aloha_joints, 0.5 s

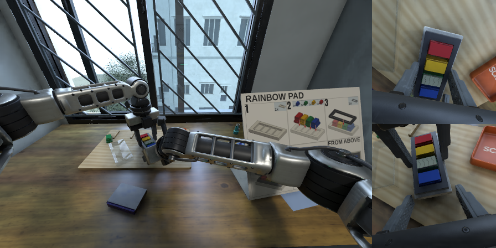R joints 80 -5 -90 84 -131 55 -133, 458 229 35, 44 56 -70, 79 -62 0, 73. L joints 97 50 -95 85 95 -91 87, 501 285 56, 0 -2 -100, 79 -62 1, 51. Torso joints 230. Base. Camera 127 24 378, 84 23 -50, 26 -96 0
[1.698, 0.874, -1.658, 1.490, 1.666, -1.581, 1.518, 0.47, 1.403, -0.089, -1.570, 1.462, -2.293, 0.959, -2.318, 0.67, 0.230, 0.000, 0.000, 0.000]

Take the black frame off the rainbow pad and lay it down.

[1.666, 0.871, -1.669, 1.501, 1.633, -1.549, 1.531, 0.38, 1.398, -0.111, -1.574, 1.418, -2.287, 0.941, -2.337, 0.67, 0.230, 0.000, 0.000, 0.000]
